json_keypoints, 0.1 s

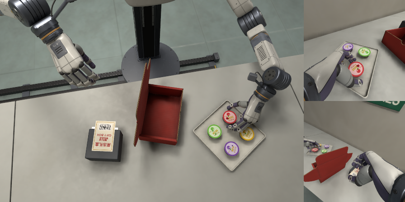R 521 -257 305, 6 39 -92, 98 17 14, 32, tips 15 23 124, 21 71 125, 4 70 125, -13 71 121, -27 73 109. L 665 217 26, -14 -51 -85, -97 26 0, 67, tips 15 -6 124, 24 -88 125, 6 -88 125, -10 -40 66, -22 -39 60. Base. Camera 873 -140 883, -36 6 -93, 18 98 -1
{"right": {"points": [513.4, -304.0, 415.0, 495.4, -261.2, 301.3, 546.5, -252.2, 308.6], "thumb": [14.8, 23.0, 124.5], "index": [21.1, 70.6, 125.1], "middle": [3.8, 70.3, 125.5], "ring": [-12.6, 70.6, 121.4], "little": [-27.3, 73.0, 108.9]}, "left": {"points": [681.0, 278.3, 127.3, 622.6, 228.1, 25.4, 706.9, 205.3, 25.8], "thumb": [15.1, -5.9, 124.4], "index": [23.6, -88.0, 125.4], "middle": [6.2, -88.4, 125.3], "ring": [-9.9, -39.9, 66.5], "little": [-21.5, -38.9, 59.9]}, "base": [0.0, 0.0, 0.000]}

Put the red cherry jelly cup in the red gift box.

{"right": {"points": [513.3, -304.0, 415.0, 495.1, -261.2, 301.2, 546.7, -252.2, 308.7], "thumb": [14.8, 23.1, 124.5], "index": [21.9, 70.8, 125.9], "middle": [3.9, 70.5, 125.7], "ring": [-12.5, 71.1, 121.1], "little": [-27.3, 73.1, 108.9]}, "left": {"points": [681.1, 278.5, 127.1, 625.6, 227.6, 25.2, 704.1, 206.4, 25.5], "thumb": [15.2, -11.7, 124.4], "index": [23.6, -82.0, 125.3], "middle": [6.2, -82.5, 125.3], "ring": [-10.0, -40.0, 65.6], "little": [-21.3, -38.9, 60.0]}}
